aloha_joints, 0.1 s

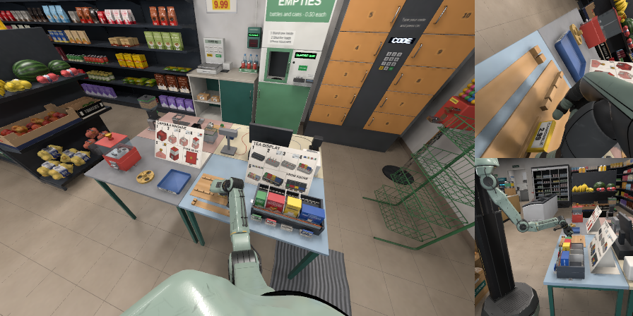R joints -57 22 74 28 -64 -79, 368 587 46, 33 21 -92, -54 84 0, 38, tips 19 16 149, 19 95 150, 8 52 90, -13 49 80. Torso joints 666. Base. Head 51 43. Camera 82 65 896, 46 57 -68, 78 -63 0
[-0.986, 0.389, 1.299, 0.492, -1.114, -1.382, 0.33, 0.019, 0.016, 0.149, 0.019, 0.095, 0.150, 0.008, 0.052, 0.090, -0.013, 0.049, 0.080, 0.666, 0.000, 0.000, 0.000, 0.894, 0.752]

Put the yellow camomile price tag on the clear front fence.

[-0.987, 0.390, 1.279, 0.497, -1.096, -1.393, 0.28, 0.019, 0.020, 0.149, 0.019, 0.090, 0.150, 0.008, 0.052, 0.089, -0.013, 0.049, 0.080, 0.666, 0.000, 0.000, 0.000, 0.893, 0.752]
